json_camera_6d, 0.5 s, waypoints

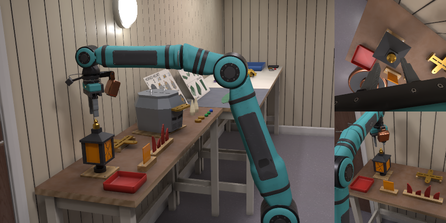R -293 3 1629, 5 97 24, -42 -20 89, 48. Camera 641, -4 -97 -24
{"arm": {"position": [-0.293, 0.003, 1.629], "rotation": [-0.907, 0.144, -0.396, -0.418, -0.195, 0.887], "gripper": 0.048}}

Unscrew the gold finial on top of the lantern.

{"arm": {"position": [-0.287, 0.053, 1.645], "rotation": [-0.907, 0.144, -0.396, -0.418, -0.195, 0.887], "gripper": 0.048}}
